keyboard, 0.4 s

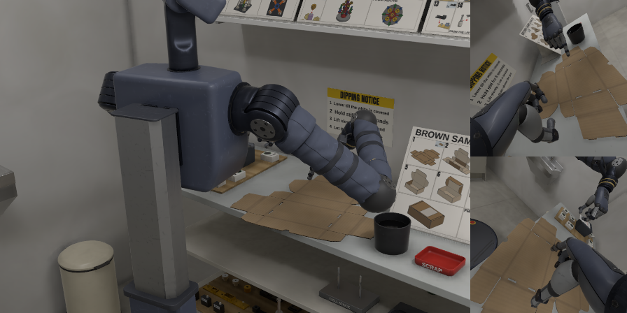R 243 745 1726, 0 100 1, -82 -1 57, 72, tips 15 -12 123, 15 106 124, 6 44 74, -10 40 66, -21 39 60. L 49 711 1935, 7 100 -4, -96 8 27, 20, tips 16 -22 107, 17 -72 108, 6 -43 73, -10 -40 65, -22 -39 59. Base. Camera 878, -2 36 93, 100 4 0

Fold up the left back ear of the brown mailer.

R> a28 f74 w20 q1 l1 x1 L> d8 f81 w11 e4 z10 index 0 -2 0
